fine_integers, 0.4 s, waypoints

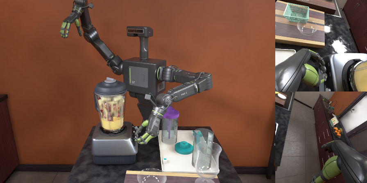R 431 -256 1502, 0 0 -100, 100 0 0, 96, tips 15 -12 123, 21 106 124, 4 106 125, -13 107 122, -28 104 102. L 593 319 1047, 26 -69 -67, -67 -63 38, 22, tips 15 -30 124, 24 -66 125, 5 -67 125, -10 -42 56, -22 -42 51. Base. Camera 1402 867 1604, -79 -53 -31, -55 83 -1
43061,-25637,150248,-22217,-22188,13,9600,1494,-1203,12306,2112,10563,12425,394,10631,12533,-1255,10667,12163,-2815,10435,10223,59332,31938,104700,22859,-7825,6809,2222,1505,-2958,12357,2428,-6627,12515,539,-6734,12521,-1016,-4227,5603,-2187,-4163,5088,0,0,0

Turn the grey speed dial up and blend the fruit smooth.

43056,-25628,150253,-22208,-22181,8,9600,1492,-1200,12307,2113,10562,12425,393,10631,12533,-1256,10666,12164,-2816,10434,10224,59382,31942,104740,22888,-7806,6821,746,1825,-4914,11703,2250,-5555,12200,543,-5625,12106,-1039,-4241,5590,-2141,-4144,5104,-4,6,-1
